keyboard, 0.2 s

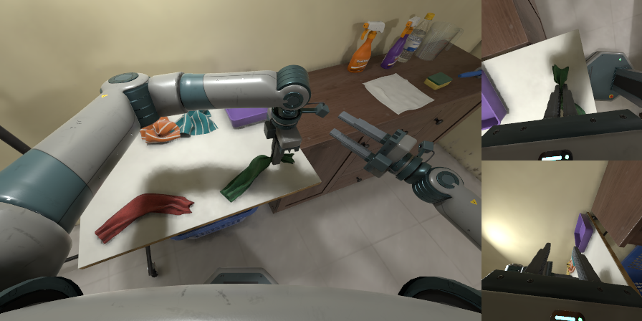R 278 442 415, -68 0 73, 0 100 0, 57. L 106 539 367, 0 100 0, 20 0 -98, 6. Base. Head 0 56. Camera 1444, 0 83 56, 100 0 0

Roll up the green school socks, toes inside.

L> a7 r18 s4 q7 x2
